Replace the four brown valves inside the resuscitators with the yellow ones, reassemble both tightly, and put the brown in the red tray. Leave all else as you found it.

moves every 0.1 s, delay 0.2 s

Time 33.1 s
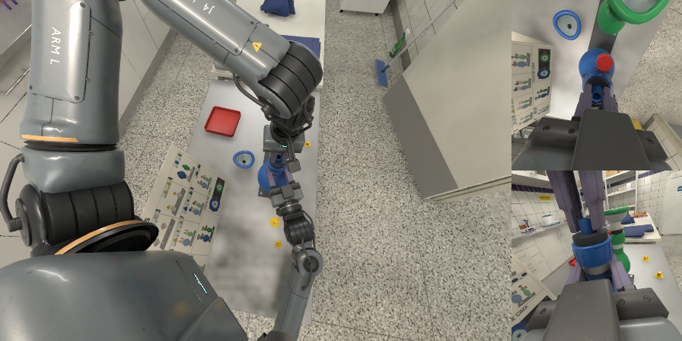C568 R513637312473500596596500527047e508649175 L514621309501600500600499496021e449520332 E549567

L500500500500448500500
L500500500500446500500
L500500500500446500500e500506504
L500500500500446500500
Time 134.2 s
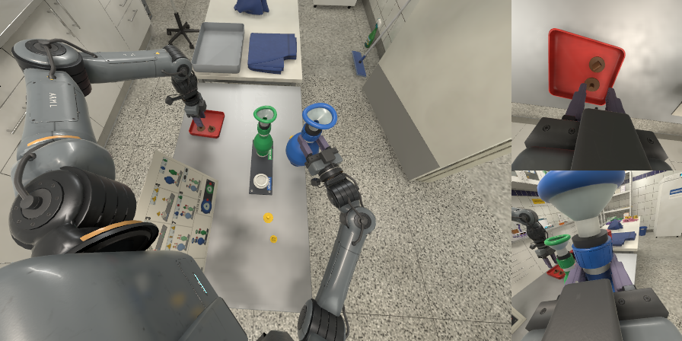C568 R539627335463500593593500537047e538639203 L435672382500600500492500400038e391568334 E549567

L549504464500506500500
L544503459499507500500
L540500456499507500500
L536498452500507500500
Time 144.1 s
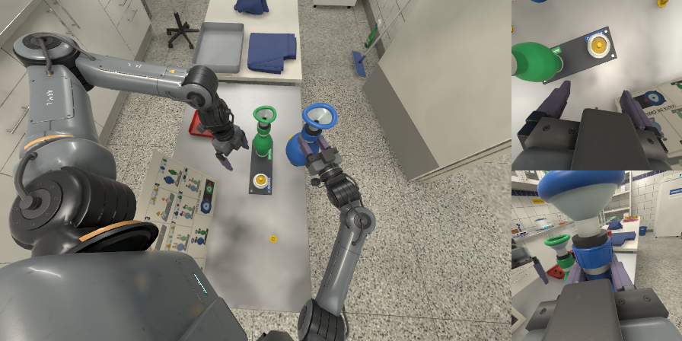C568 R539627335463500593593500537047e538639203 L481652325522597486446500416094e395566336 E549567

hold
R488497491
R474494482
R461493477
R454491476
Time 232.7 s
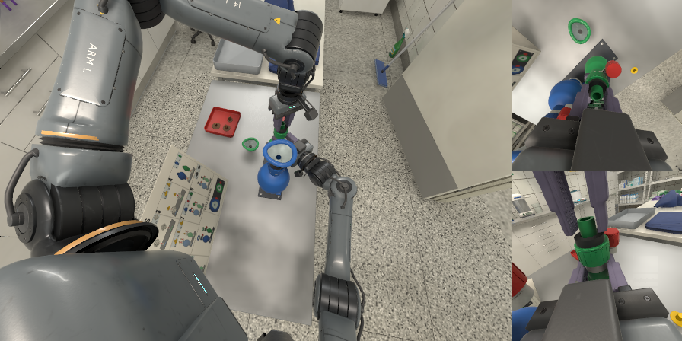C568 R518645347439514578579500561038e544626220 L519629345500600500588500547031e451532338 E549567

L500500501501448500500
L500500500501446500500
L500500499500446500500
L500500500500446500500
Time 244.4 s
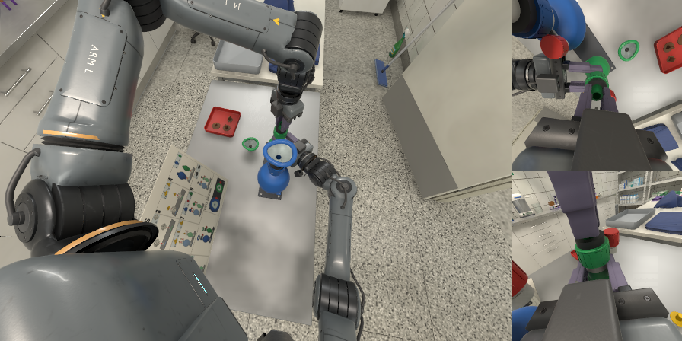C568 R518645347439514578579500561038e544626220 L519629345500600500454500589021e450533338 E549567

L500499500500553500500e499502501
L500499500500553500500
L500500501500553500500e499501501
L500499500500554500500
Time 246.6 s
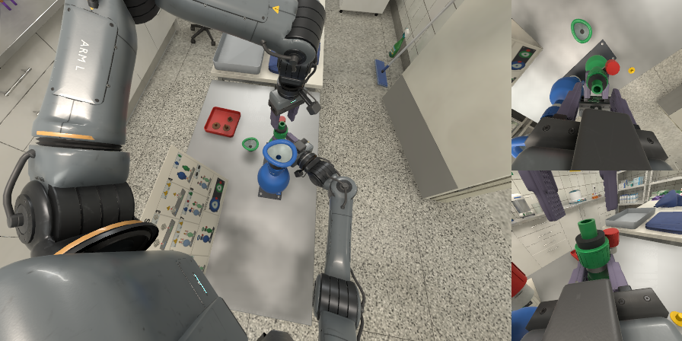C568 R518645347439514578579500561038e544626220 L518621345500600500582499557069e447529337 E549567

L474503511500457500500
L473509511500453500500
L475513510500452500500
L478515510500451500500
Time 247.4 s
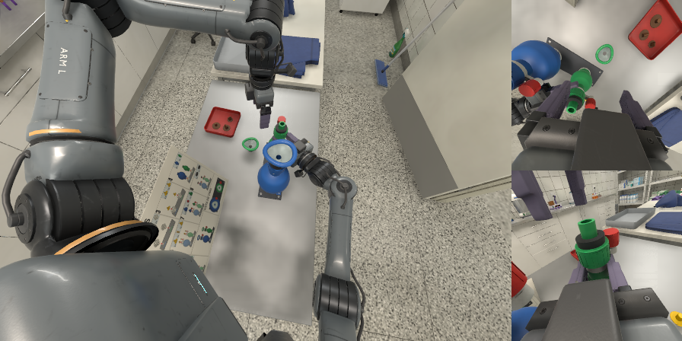C568 R518645347439514578579500561038e544626220 L500625353500600500470500595094e430538342 E549567

L490524504500450500500
L492525503500450500500e496514503
L494526503500451500500e498511502
L496527502500451500500
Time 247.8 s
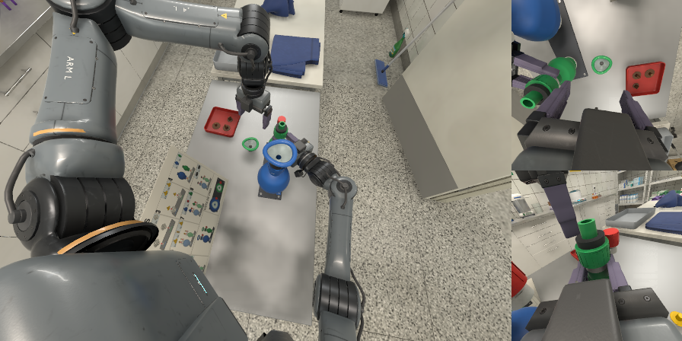C568 R518645347439514578579500561038e544626220 L495635355500600500412500548094e425546343 E549567

L496528501500450500500
L497528501500450500500
L497529501500451500500e503514502
L497531501501451500500
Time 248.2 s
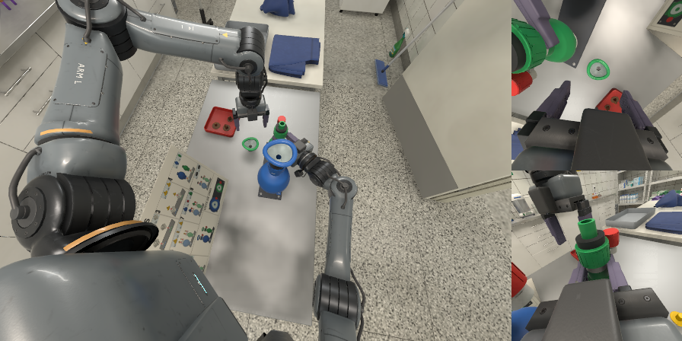C568 R518645347439514578579500561038e544626220 L492647356500600500403500475094e425552345 E549567

L498533501501451500500
L498534501500454500500
L499531501500464499500
L499527500500476500500
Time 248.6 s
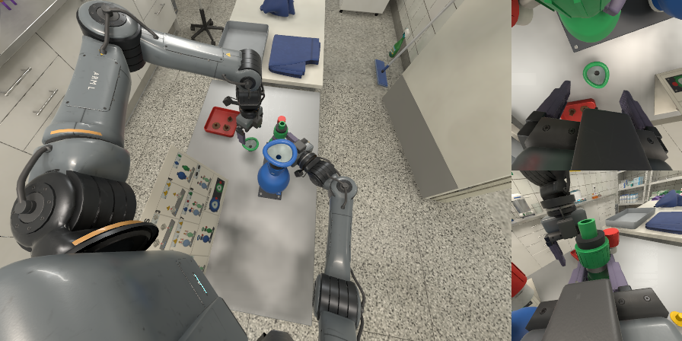C568 R518645347439514578579500561038e544626220 L491662357500600500454500411094e427562346 E549567

L500519500500488500500
L500511500e503502500
L500504500
hold
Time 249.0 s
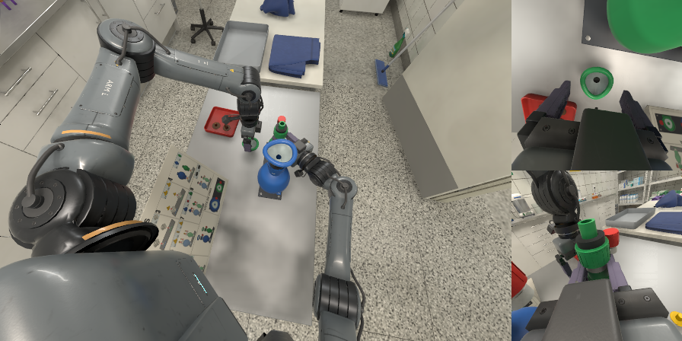C568 R518645347439514578579500561038e544626220 L491673357500600499484499401094e429566346 E549567

hold
L500500500500499500500
hold
hold
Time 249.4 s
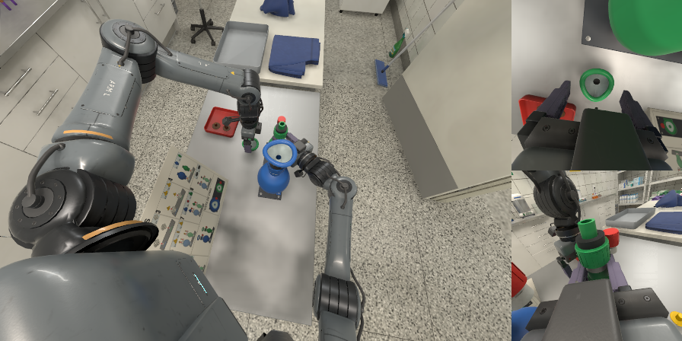C568 R518645347439514578579500561038e544626220 L491674357500600500483500401094e429566346 E549567

L499513500
L499526500500499500500
L499525499
L500517500
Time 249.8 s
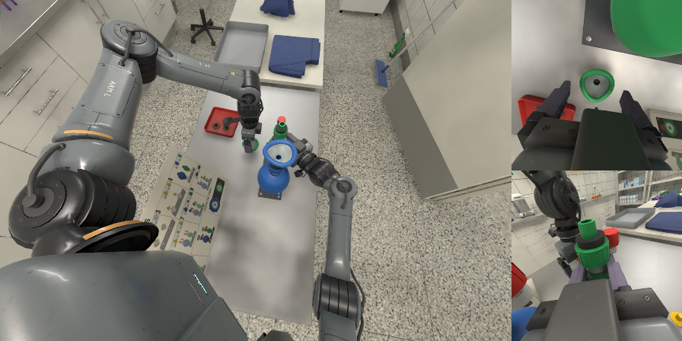C568 R518645347439514578579500561038e544626220 L491678357500600499485499401094e431569346 E549567

L500511500
L500508500
L500504500
L500502500
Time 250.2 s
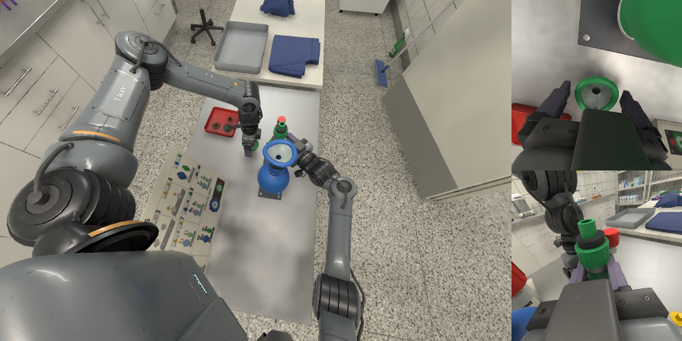C568 R518645347439514578579500561038e544626220 L491685357500600499485499401094e432572346 E549567

hold
L500500500500500500460
L500499500500500500460
L500500500500500500460
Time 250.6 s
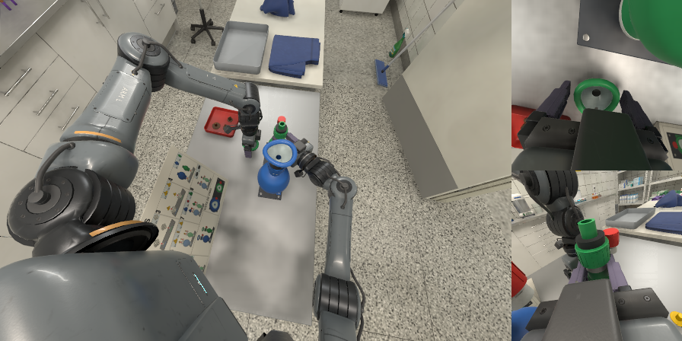C568 R518645347439514578579500561038e544626220 L491686357500600500485500401094e432572346 E549567

L500500500
L500500500500500500460
L500500500500500500460
L500500500500500500490
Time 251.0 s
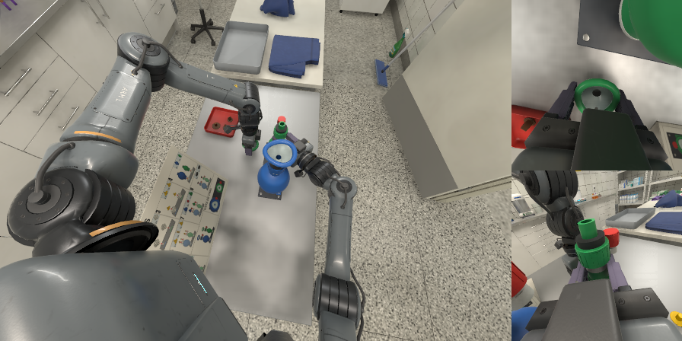C568 R518645347439514578579500561038e544626220 L491685357500600500485500401070e432572346 E549567

L500500500500500500490
L500500500500500500490
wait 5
L500490500
L500480500
L501468501e493482501
L503459500
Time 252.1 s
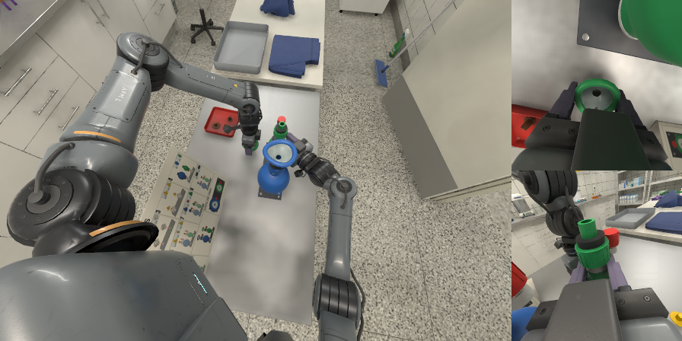C568 R518645347439514578579500561038e544626220 L491684356500600500485500401070e432571346 E549567

L504449500
L506442498
L510439497
L514440496500501500500e505469497
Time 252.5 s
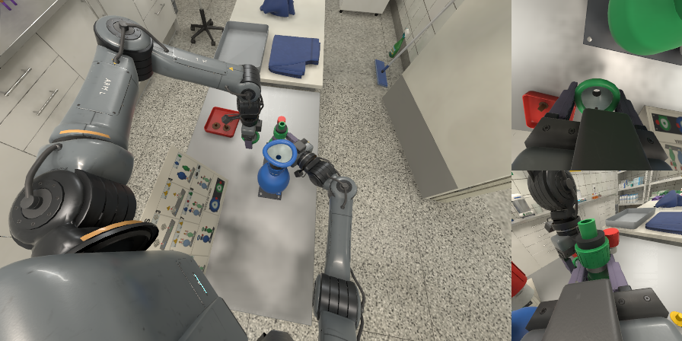C568 R518645347439514578579500561038e544626220 L492667357500600500485500401070e427563346 E549567

L519441493e513458495
L523443491500501501500e520457493
L528445489e524459491
L531449487e527458487
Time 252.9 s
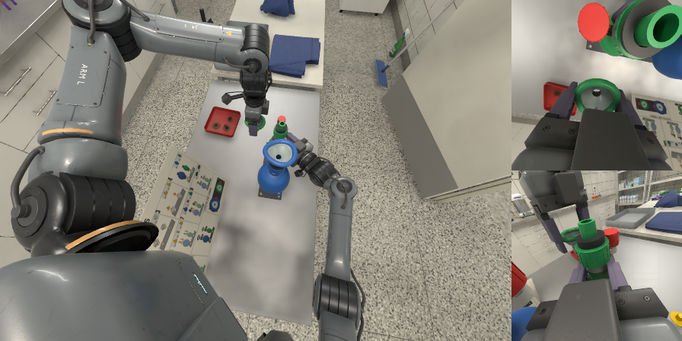C568 R518645347439514578579500561038e544626220 L497640354501600500485500401070e428549344 E549567

L531454486e528462485
L530462486500501500500e527467484
L525476488e523477487
L519491491
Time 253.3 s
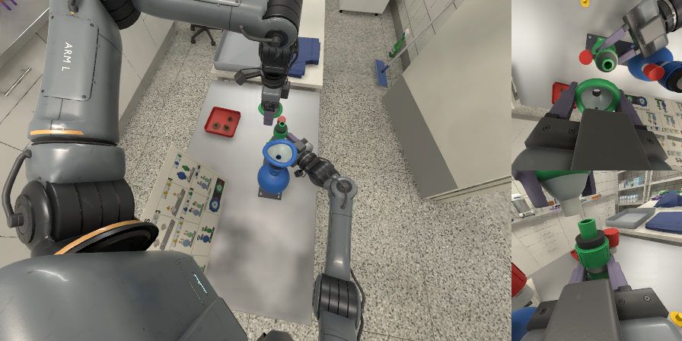C568 R518645347439514578579500561038e544626220 L510617349500600500484500401070e439532339 E549567

L512507495
L506517498
L502516499
L500510499
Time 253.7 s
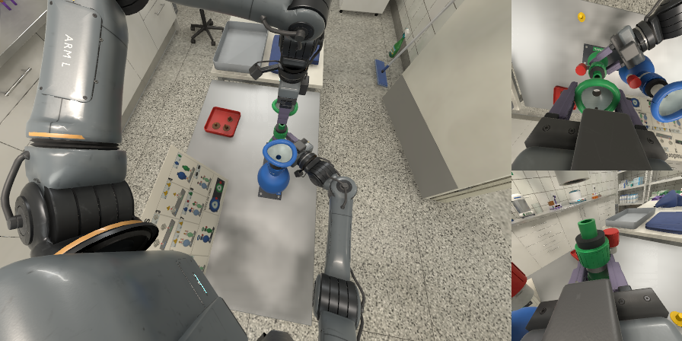C568 R518645347439514578579500561038e544626220 L519613345500600500483500401070e447527336 E549567

L500504500
hold
hold
hold
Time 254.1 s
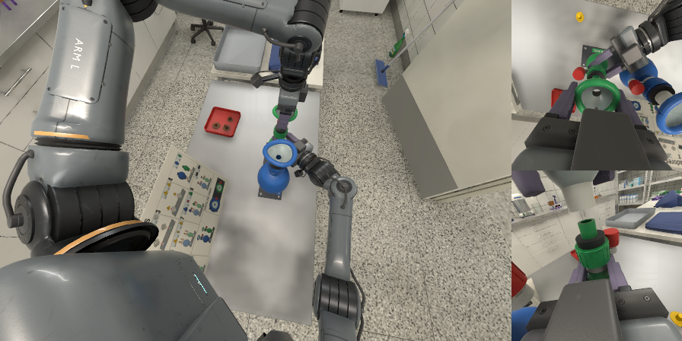C568 R518645347439514578579500561038e544626220 L519617345500600500483500401070e448529337 E549567

hold
L500505500
L500509500
L500511500
L500511500
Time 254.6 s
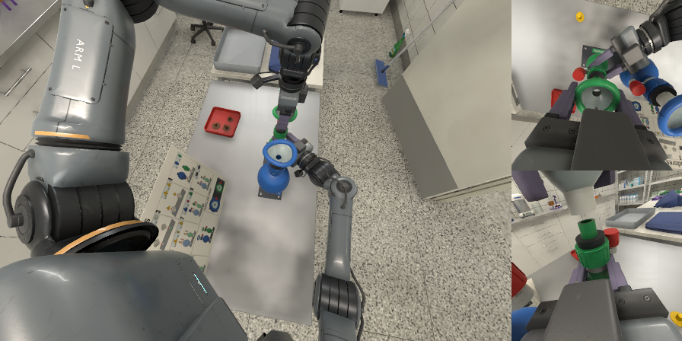C568 R518645347439514578579500561038e544626220 L519619345500600500483500401070e448529337 E549567

L500511501
L500511501
L501510500
L500509500
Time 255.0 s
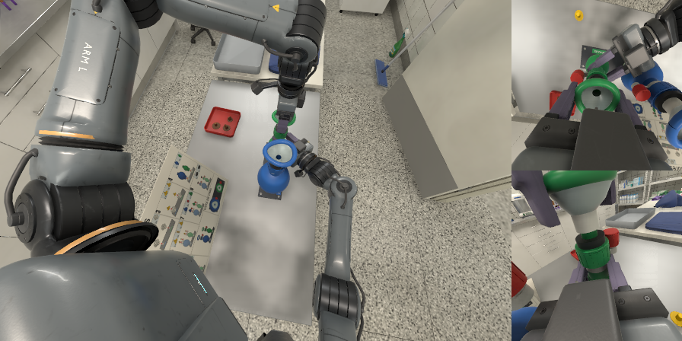C568 R518645347439514578579500561038e544626220 L519624345500600500483500401070e449532338 E549567

L500508500
L499511500
hold
L498509499
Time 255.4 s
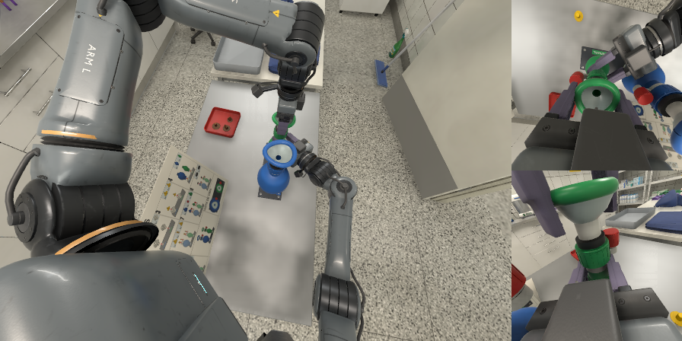C568 R518645347439514578579501561038e544626220 L520626345501600500483500401070e449534338 E549567

L498506499e502498499
L498502499
L498498499
L498496500
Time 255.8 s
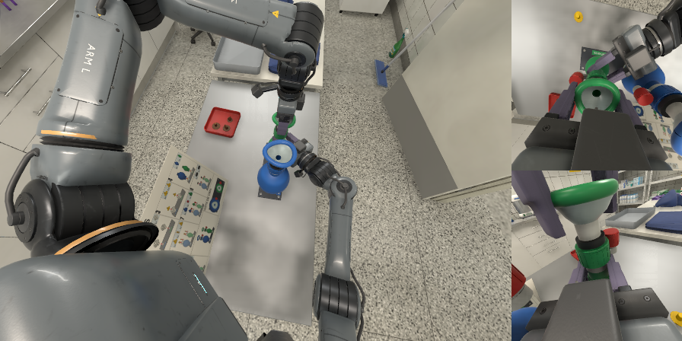C568 R518645347439514578579501561038e544626220 L520626345501600500483500401070e449533338 E549567

L500495501
L501496501
hold
hold
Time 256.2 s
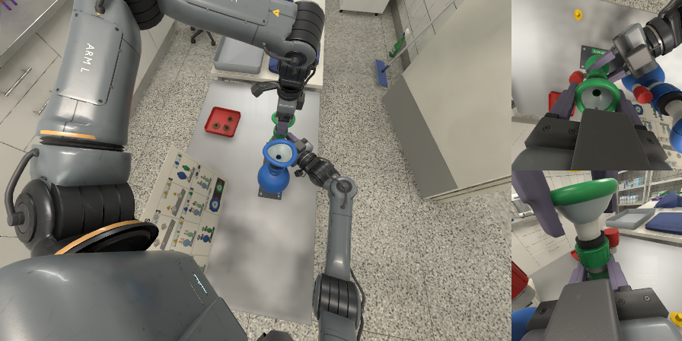C568 R518645347439514578579500561038e544626220 L519625345500600500483500401070e449533338 E549567

hold
L500499501
L500501501500500500524
L500502500
hold
L500500500
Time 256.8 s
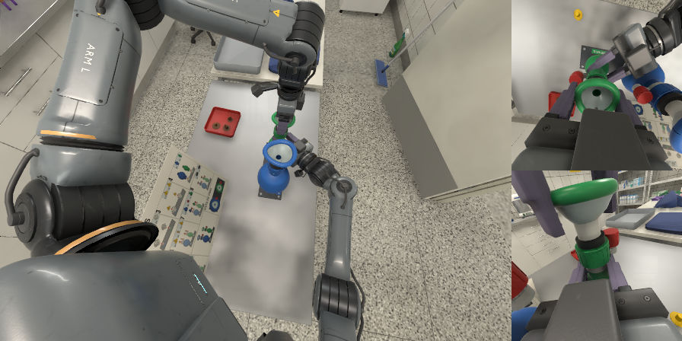C568 R518645347439514578579500561038e544626220 L519626345500600500483499401070e449533338 E549567

hold
hold
L500499500
L500493500
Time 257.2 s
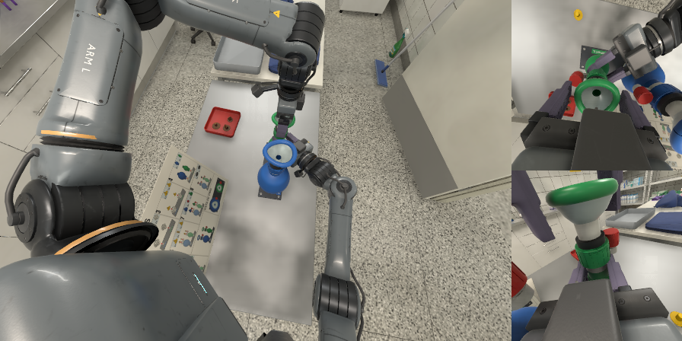C568 R518645347439514578579500561038e544626220 L519626345500600500483500401094e449533338 E549567

L500485500
L500476500
L500469500
L500466500e496483492
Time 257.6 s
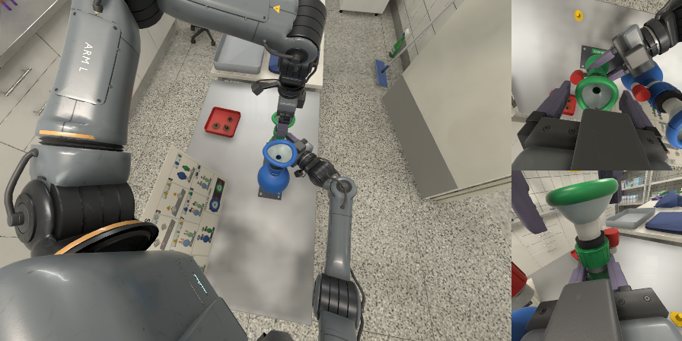C568 R518645347439514578579500561038e544626220 L519623345500600500483500401094e449531338 E549567

L500468500e498483491
L500474501e499487493
L501481500e500487493
L500490500e500491495
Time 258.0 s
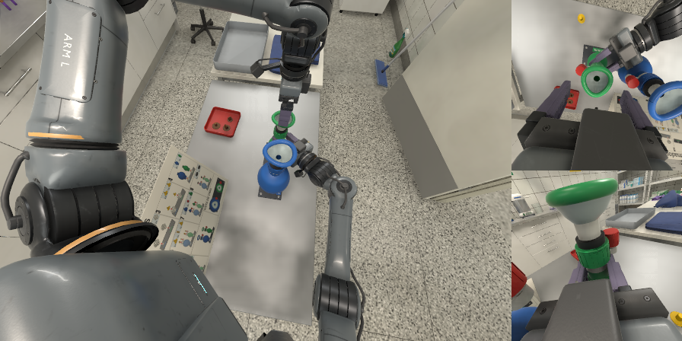C568 R518645347439514578579500561038e544626220 L519608345500600500483500401094e447525335 E549567

L500497500e500497498
hold
hold
R503500496503500502500
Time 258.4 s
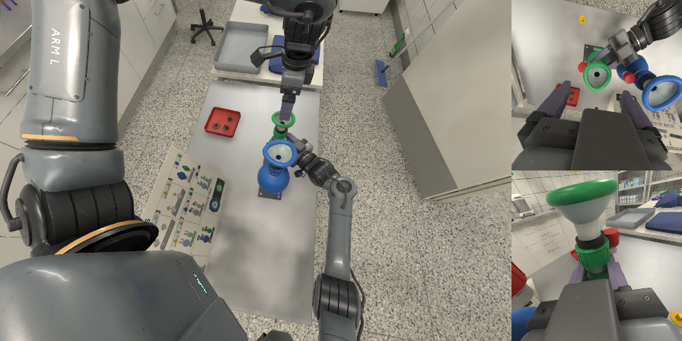C568 R518645347439514578579500561038e544626220 L519603345500600500483500401094e447521333 E549567

R506500492506500504500
R508500490507500505500
R508500490507500505500
R508501490507500505500
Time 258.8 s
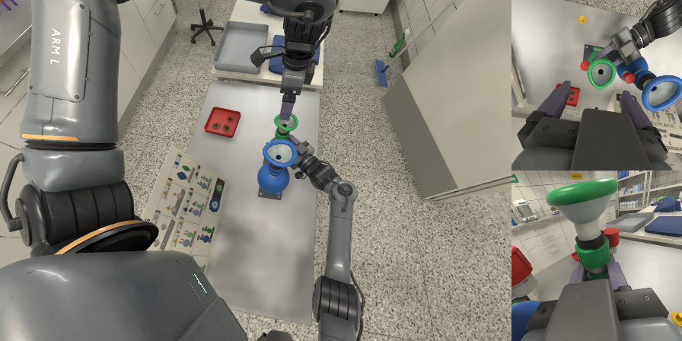C568 R519645344439507579579500561038e544627219 L519603345500600500483500401094e447521333 E549567

R508501490507500505500
R508501491506500504500
R507501493504500503500
R505503494503500502500
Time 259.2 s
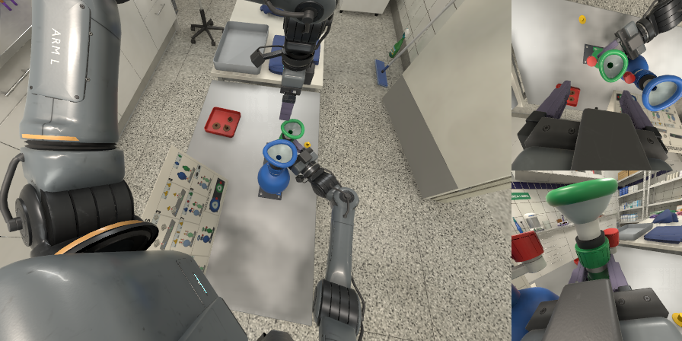C568 R523644340439494579579500562038e545629216 L519603345500600500483500401094e447521333 E549567

R504503495502500501500
R504503496501500501500
R504504496501500500500
R503503497500500500500
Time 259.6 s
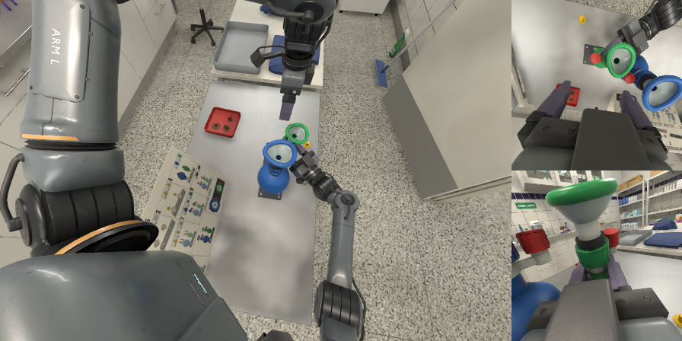C568 R524644338439487578579500562038e546629216 L519603345500600500483500401094e447521333 E549567

R502503498500501500500
R502503498
hold
R501503499499500499500
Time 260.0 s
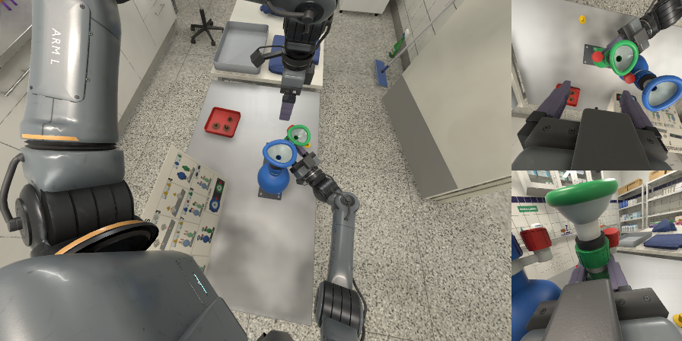C568 R525644338439485578579500561038e546629215 L519603345500600500483500401094e447521333 E549567

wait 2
R500501500
R499500501497500498500
R495498507494500495500
R491497513492500494500
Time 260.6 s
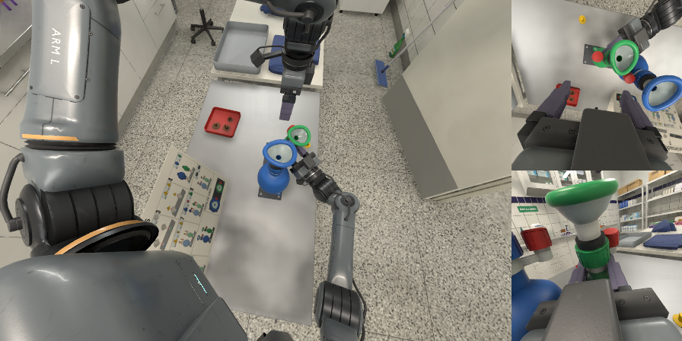C568 R525644338439486578579500561038e545629215 L519603345500600500483500401094e447521333 E549567

R489496515491500493500
R489496515491500493500
R490497513491500493500
R491497512492500493500
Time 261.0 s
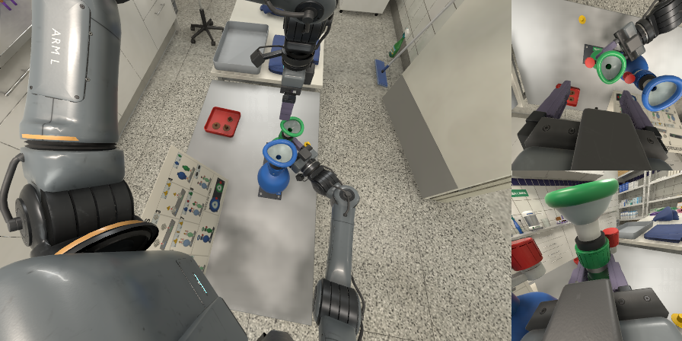C568 R520643344439504579579501561038e544628218 L519603345500600500483500401094e447521333 E549567

R494494507
R498490502499500499500
R500490500
R500491500
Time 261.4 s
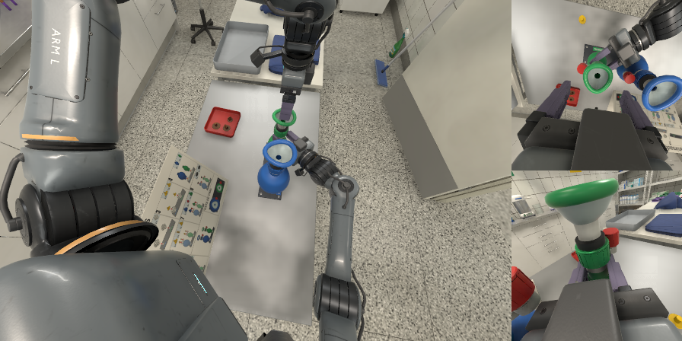C568 R518641347439514578579500561038e544626220 L519603345500600500483500401094e447521333 E549567

hold
hold
hold
hold
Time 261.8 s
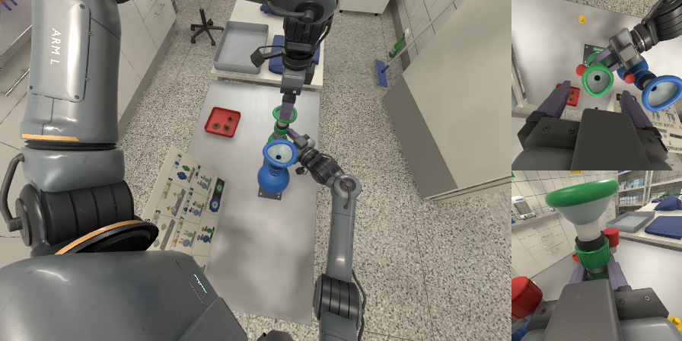C568 R518639347439514578579500561038e544626220 L519603345500600500483500401094e447521333 E549567

hold
R503491499
R507484497
R515487493
R523497488
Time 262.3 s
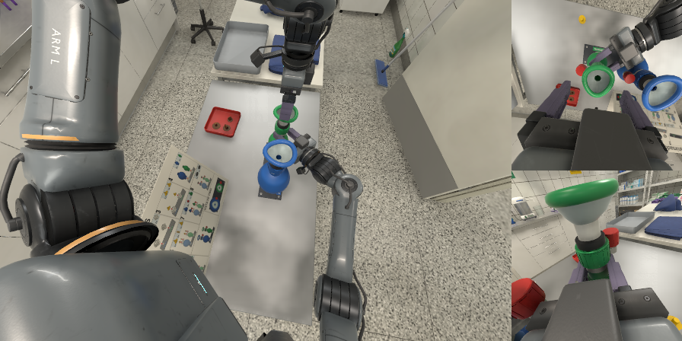C568 R519636346439514578579500561038e545626220 L519603345500600500483500401094e447521333 E549567

R531506483
R536510480
R535509477
R532504475
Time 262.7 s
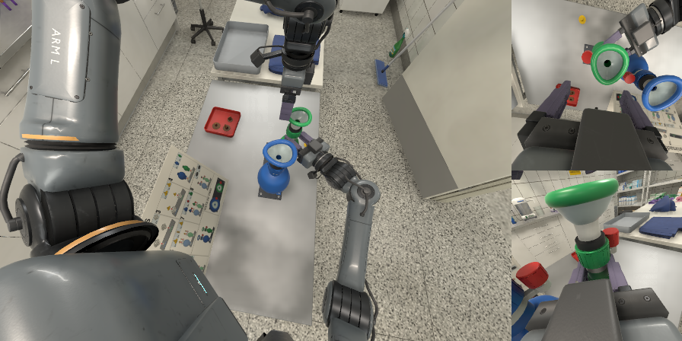C568 R530636340439514578579500561038e550627216 L519603345500600500483500401094e447521333 E549567

R525497473
R519493473
R512492481
R506494490 L500502500500500500460
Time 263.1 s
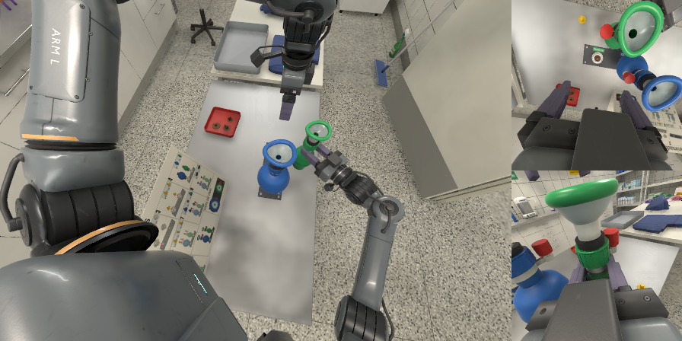C568 R543636328439514578579500561038e558629205 L519603345500600500483500401094e447521333 E549567

R502497496 L500514502500501500460
R500499499 L500529503500502500460
L500543502500503500500
L500552502500504500460e506522510
